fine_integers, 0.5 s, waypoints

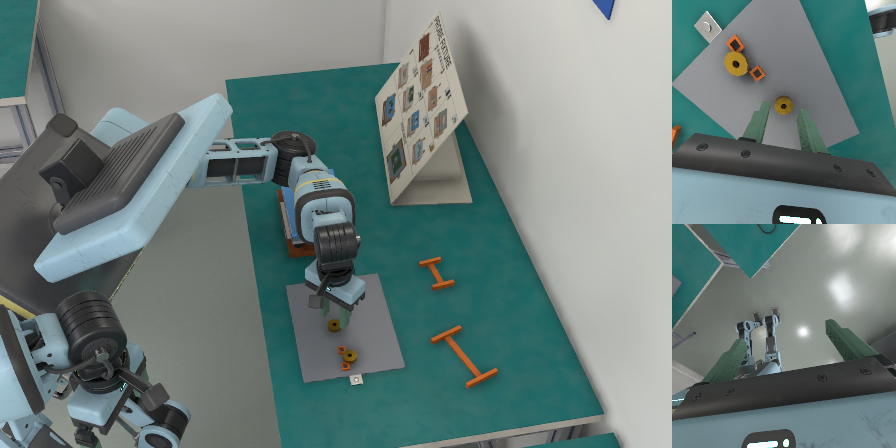R 328 -281 347, 0 0 -100, 0 -100 0, 110. L 475 227 44, 0 0 -100, -94 34 0, 39. Base. Camera 785 -789 1337, -21 68 -70, 96 29 0
32827,-28085,34692,-31415,-4,-7,11000,47451,22666,4428,18005,-25719,-50,3893,0,0,0

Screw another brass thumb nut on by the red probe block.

32832,-28079,34695,-31413,-7,-11,11000,47483,22692,2243,18004,-25719,-53,3893,-1,6,0
